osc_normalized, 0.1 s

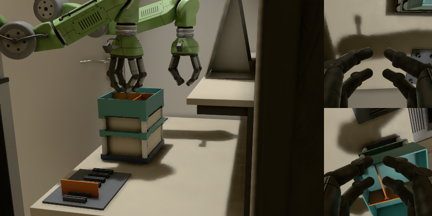R 441 -27 233, -4 1 -100, -95 32 4, 13, tips 18 -14 147, 18 15 147, -18 14 147, -18 -14 146. L 568 227 210, 0 0 -100, -100 7 0, 15, tips 19 16 146, 18 -15 146, -18 -16 146, -18 16 146. Base. Camera 794 -1053 447, -23 94 -25, 97 23 -2

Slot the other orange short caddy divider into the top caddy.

[-0.017, -0.085, -0.032, -0.006, 0.001, -0.111, 0.79, 0.000, 0.000, 0.000, 0.000, 0.000, 0.000, 0.000, 0.000, 0.000, 0.000, 0.000, 0.000, 0.000, 0.000, 0.000, 0.000, 0.000, 0.000, 0.76, 0.000, 0.000, 0.000, 0.000, 0.000, 0.000, 0.000, 0.000, 0.000, 0.000, 0.000, 0.000, 0.000, 0.000, 0.000]
